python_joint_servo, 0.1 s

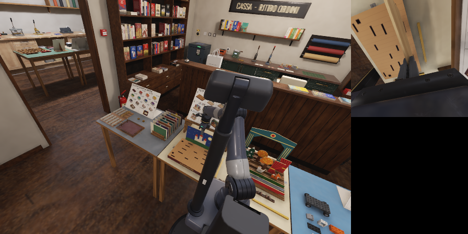R joints -38 46 71 0 63 -50, 477 326 180, 0 0 -100, 100 -4 0, 4. Torso joints 582. Base. Camera -453 137 972, 73 36 -58, 49 -87 9
arm.servo_j([-0.660, 0.808, 1.238, 0.007, 1.095, -0.876])
arm.gripper.move(0.004)
torso.move(0.582)
base.move(0.000, 0.000, 0.000)

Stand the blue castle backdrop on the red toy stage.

arm.servo_j([-0.662, 0.808, 1.243, 0.007, 1.090, -0.875])
arm.gripper.move(0.000)
